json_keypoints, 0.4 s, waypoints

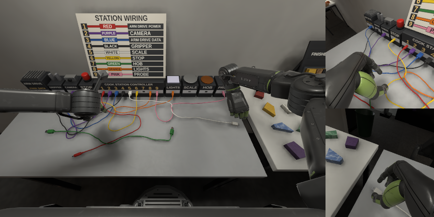R 474 -386 897, 1 -41 -91, -100 -3 1, 16, tips 15 25 124, 15 68 125, 6 44 74, -10 40 66, -21 39 59. L 440 269 976, 35 -14 -93, -34 -94 1, 16, tips 15 -25 124, 15 -68 125, 7 -43 74, -10 -41 66, -21 -39 60. Base. Head 0 51. Camera 99 0 1413, 62 0 -78, 0 -100 0
{"right": {"points": [473.1, -336.7, 1006.5, 492.1, -385.9, 897.2, 456.2, -387.1, 897.4], "thumb": [15.2, 25.1, 123.9], "index": [15.4, 68.4, 125.4], "middle": [6.1, 43.6, 74.1], "ring": [-9.7, 40.4, 66.0], "little": [-21.0, 38.8, 59.4]}, "left": {"points": [397.5, 285.9, 1087.4, 433.6, 252.3, 976.6, 445.6, 285.9, 976.0], "thumb": [15.3, -25.0, 124.2], "index": [15.3, -68.3, 125.5], "middle": [6.7, -43.0, 73.8], "ring": [-9.7, -40.6, 65.5], "little": [-21.0, -39.2, 59.8]}, "base": [0.0, 0.0, 0.000], "head": [0.002, 0.897]}

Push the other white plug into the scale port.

{"right": {"points": [482.6, -311.4, 971.9, 488.8, -364.9, 863.2, 453.5, -356.8, 863.1], "thumb": [14.5, 25.6, 123.8], "index": [14.7, 68.0, 125.2], "middle": [6.1, 43.2, 73.7], "ring": [-9.8, 40.6, 66.0], "little": [-20.7, 38.8, 59.4]}, "left": {"points": [418.2, 370.9, 1117.8, 457.9, 344.4, 1006.3, 464.1, 379.0, 1005.8], "thumb": [15.4, -25.1, 124.3], "index": [14.8, -68.6, 125.5], "middle": [6.6, -43.1, 74.0], "ring": [-9.7, -40.6, 65.4], "little": [-20.8, -39.2, 59.8]}, "base": [0.0, 0.2, 0.000]}
